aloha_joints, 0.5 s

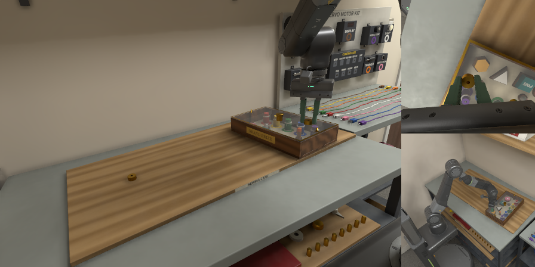R joints 20 42 88 0 50 -144, 503 -228 122, 0 0 -100, 83 55 0, 22. Torso joints 522. Base. Camera 27 353 381, 85 -37 -38, -44 -90 -9
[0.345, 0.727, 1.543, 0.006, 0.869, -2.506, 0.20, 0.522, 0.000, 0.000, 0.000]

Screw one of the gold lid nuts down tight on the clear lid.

[0.414, 0.765, 1.515, 0.001, 0.857, -2.604, 0.16, 0.522, 0.000, 0.000, 0.000]
